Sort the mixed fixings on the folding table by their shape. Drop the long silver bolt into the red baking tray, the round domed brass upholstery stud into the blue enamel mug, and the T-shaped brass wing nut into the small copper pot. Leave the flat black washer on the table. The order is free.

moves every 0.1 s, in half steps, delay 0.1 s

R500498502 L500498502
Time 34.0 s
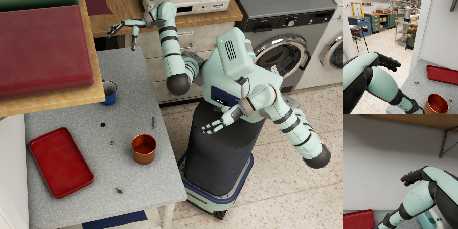C553 R473750523460566436409463519081t513490603i518589604m503590605e528762487 L554759444432565532543500590081t513510603i518411604m503411605e648773422

R500496504
R503492510500506504500
R507488515499514508500e479524492 L502496504
R512482519499520514500e457540490
R516474521502524522500e447548491
R526468518507530529500e439560492
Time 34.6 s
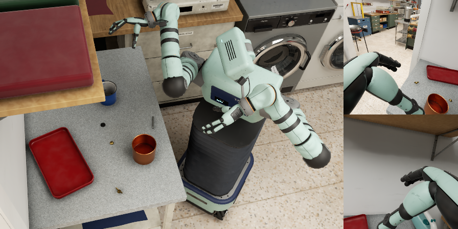C553 R474747526450563440414457528081t513490603i518589604m503590605e523766486 L554759444432565532543500590081t513510603i518411604m503411605e648773422

R539464504512532537500e433574494
R550460481516528547500e424584503
R562452452521522556500e419588514
R574444415524510566500e424580525
R588442369529490572500e433564532
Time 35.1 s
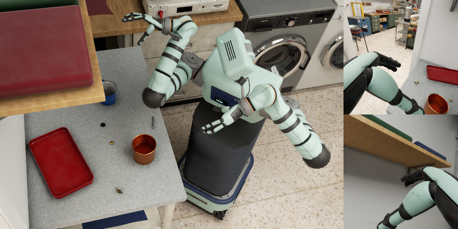C553 R485736523415541466448424540081t513490603i518589604m503590605e504784487 L554759444432565532543500590081t513510603i518411604m503411605e648773422

R600458322533468569500e436544542
R598498286539448555500e437524552
R579556274549440530500e441512556
R546614289557442503500e447508557
R512658324560454480500e451508557
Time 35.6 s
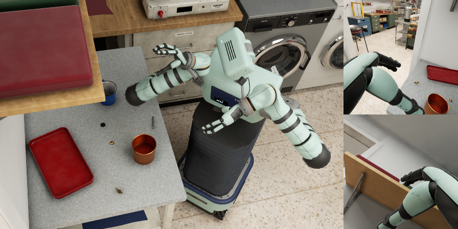C553 R509733472416507447491400501081t513490603i518589604m503590605e488793498 L554759444432565532543500590081t513510603i518411604m503411605e648773422

R482680369557472465500e457500556
R462676415550486457500e465500552
R457652454540498458500e470498545
R464616481529504465500e479498534
R476574496520504476500e488496523
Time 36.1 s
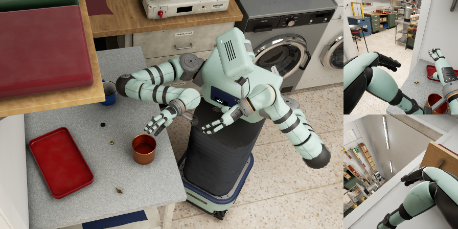C553 R505780439438555445468418453081t513490603i518589604m503590605e478795511 L553759444432565532543500590081t513510603i518411604m503411605e648773422

R490532501511502487500e495498511
R498506502e500500502
R502498502
hold
hold
hold
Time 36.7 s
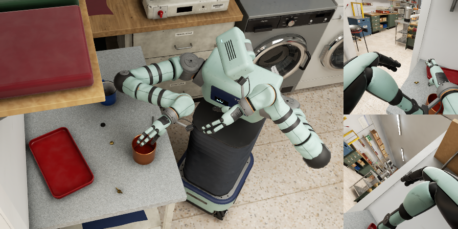C553 R501791438444567452458426447081t513490603i518589604m503590605e476794514 L554759444432565532543500590081t513510603i518411604m503411605e648773422

hold
R504494504
R505492506
hold
hold
R489512495505500493500t500501500i500499500m500499500
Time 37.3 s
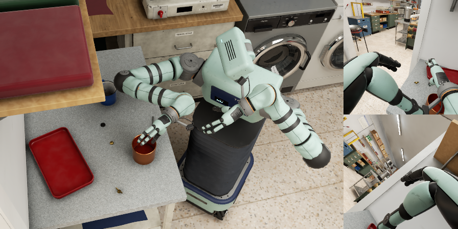C553 R502790438444567451458426447081t513490603i518589604m503590605e476794514 L554759444432565532543500590081t513510603i518411604m503411605e648773422

R479526486513498485500t500506501i500494501m500493500
R472534481516496478500t500511501i500489501m500488500
R468540479518494474500t500515501i500486501m500488500
R464542477519494472500t500513500i500488500m500488500
R464540477520496474500t500512500i500489500m500488500
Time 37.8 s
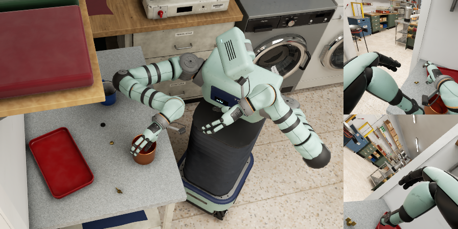C553 R495800433459582461448443436062t513502605i518576606m503578605e474796517 L554759444432565532543500590081t513510603i518411604m503411605e648773422

R462538475522496476500t500512500i500489500m500488500
R461536473524496476500t500512500i500489500m500488500
R461534473524498476500t500505500i500498500m500499500
R459534474524498476500t501517497i500490498m500495499
R459534474524498478500t500502500i500497500m500496500
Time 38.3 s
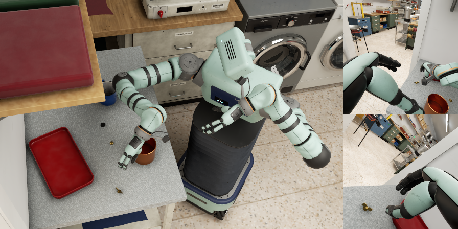C553 R484812426482596480439473425034t513517605i518563606m503564605e474799517 L554759444432565532543500590081t513510603i518411604m503411605e648773422

R462534475524498480500t500507499i500493499m500495499
R468528479520498482500t501517495i500487497m500491498
R474522482517498484500t500496500i500501500m500499500
R485512491m500501501
hold
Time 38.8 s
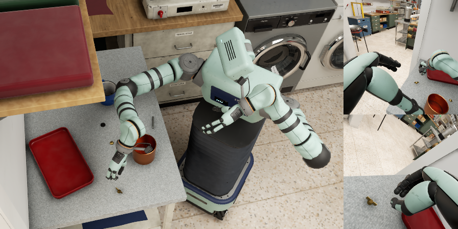C553 R475821420500600500439500421014t513528603i518553604m503557604e478801510 L553759444432565532543500590081t513510603i518411604m503411605e648773422

hold
R502496504500502500500
R502496502
hold
R502500502
